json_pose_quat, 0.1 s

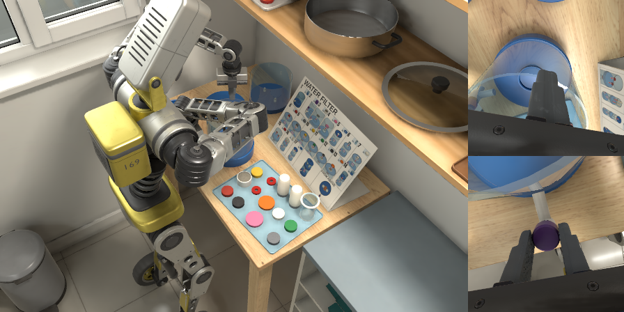R 251 137 865, 21 -2 -98, -9 -100 0, 29. L 445 198 957, 1 0 -100, 85 -52 1, 0. Base. Camera -286 -911 2134, 36 55 -75, 83 -56 0
{"right": {"position": [0.251, 0.137, 0.865], "rotation": [0.005, 0.993, -0.045, 0.107], "gripper": 0.029}, "left": {"position": [0.445, 0.198, 0.957], "rotation": [0.002, 0.872, 0.490, 0.002], "gripper": 0.000}, "base": [0.000, 0.000, 0.000]}

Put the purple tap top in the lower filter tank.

{"right": {"position": [0.252, 0.136, 0.858], "rotation": [0.005, 0.993, -0.044, 0.106], "gripper": 0.000}, "left": {"position": [0.445, 0.198, 0.944], "rotation": [0.002, 0.872, 0.490, 0.000]}}
